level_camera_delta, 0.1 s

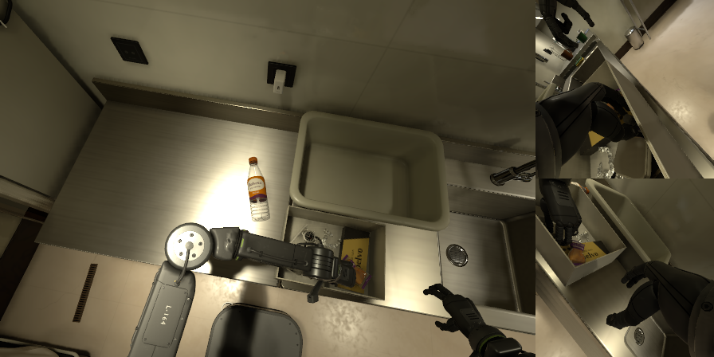R 447 694 -55, 0 100 0, -10 0 100, 58, tips 13 4 104, 20 74 105, 5 74 105, -9 34 55, -18 32 50. L 239 800 13, 0 100 1, -98 0 20, 27, tips 12 -19 105, 20 -59 106, 6 -59 106, -8 -34 55, -18 -33 50. Base. Camera 1666, 4 92 38, 100 -5 0

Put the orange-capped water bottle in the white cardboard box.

R500500500500500500501t500500500i500501500m500501500r500500500l500500500 L500484500500500500501t500500500i500500500m500500500r500500500l500500500
